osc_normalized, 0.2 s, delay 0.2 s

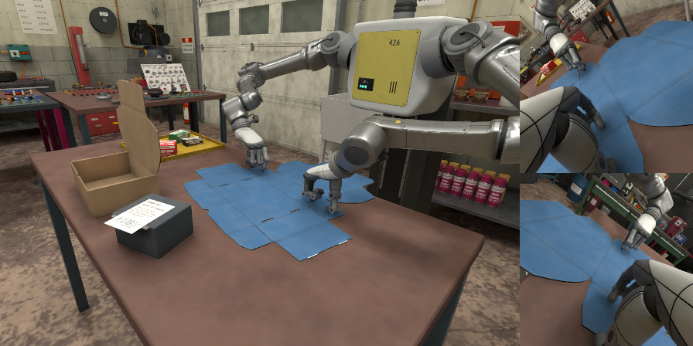R 480 -171 6, 0 13 -99, -1 99 13, 29, tips 15 19 121, 17 81 123, 6 47 80, -11 43 72. L 477 140 5, 1 -4 -100, -1 100 -4, 28, tips 15 -20 120, 17 -82 122, 6 -47 80, -11 -43 72. Base. Camera 989 639 383, -50 -78 -38, -84 54 1

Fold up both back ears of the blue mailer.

[0.005, 0.028, 0.112, 0.000, 0.000, 0.000, 0.65, 0.004, 0.013, 0.003, 0.000, 0.000, 0.000, 0.000, 0.000, 0.000, 0.000, 0.000, 0.000, 0.003, -0.002, -0.001, 0.000, 0.000, 0.000, 0.74, 0.002, -0.028, -0.007, 0.003, 0.030, -0.011, 0.000, -0.001, -0.019, 0.000, 0.000, -0.015, 0.000, 0.000, 0.000]
